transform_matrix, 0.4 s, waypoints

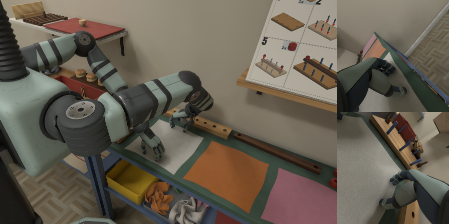R 568 -166 12, 1 0 -100, 1 100 0, 50, tips 12 7 105, 20 71 105, 5 70 105, -8 34 55. L 355 -165 12, -1 0 -100, 0 100 0, 51, tips 12 -7 105, 18 -70 105, 3 -70 105, -10 -71 102. Base. Camera -156 -570 694, 69 44 -58, 55 -84 2
right matrix: -1.000 0.007 0.012 0.568 0.007 1.000 0.004 -0.166 -0.012 0.004 -1.000 0.012; gripper: 0.050; thumb: 0.012 0.007 0.105; index: 0.020 0.071 0.105; middle: 0.005 0.070 0.105; ring: -0.008 0.034 0.055
left matrix: -1.000 0.002 -0.007 0.355 0.002 1.000 -0.003 -0.165 0.007 -0.003 -1.000 0.012; gripper: 0.051; thumb: 0.012 -0.007 0.105; index: 0.018 -0.070 0.105; middle: 0.003 -0.070 0.105; ring: -0.010 -0.071 0.102
base: 0.000 0.000 0.000

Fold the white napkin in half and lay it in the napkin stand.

right matrix: -1.000 0.007 0.007 0.567 0.007 1.000 0.006 -0.167 -0.007 0.006 -1.000 0.009; gripper: 0.032; thumb: 0.012 0.013 0.104; index: 0.020 0.064 0.105; middle: 0.005 0.065 0.105
left matrix: -1.000 0.003 -0.008 0.355 0.003 1.000 0.001 -0.163 0.008 0.001 -1.000 0.009; gripper: 0.033; thumb: 0.012 -0.012 0.105; index: 0.018 -0.065 0.105; middle: 0.003 -0.065 0.105; ring: -0.010 -0.065 0.102
